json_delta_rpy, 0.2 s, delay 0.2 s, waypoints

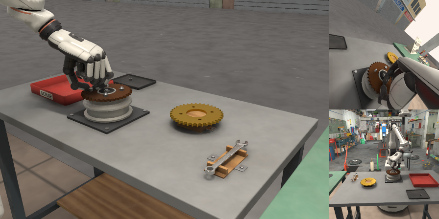R 526 36 83, 2 -4 -100, 66 -75 4, 0, tips 24 51 154, 26 79 156, 9 63 90, -15 60 80, -31 60 73. Base. Camera 18 -751 409, 66 64 -39, 69 -73 -1

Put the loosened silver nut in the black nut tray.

{"arm": {"position": {"x": 0.4, "y": -1.2, "z": -0.1}, "rotation": {"roll": 0.1, "pitch": -1.0, "yaw": 32.3}, "thumb": {"thumb_x": 1.3, "thumb_y": 2.6, "thumb_z": -1.3}, "index": {"index_x": 0.6, "index_y": -3.2, "index_z": -1.4}, "middle": {"middle_x": 0.0, "middle_y": 0.4, "middle_z": 0.0}, "ring": {"ring_x": -0.3, "ring_y": 0.7, "ring_z": -0.2}, "little": {"little_x": 0.9, "little_y": -0.7, "little_z": 0.5}}, "base": {"forward": -0.2, "left": -0.3, "turn_left": 0.0}}
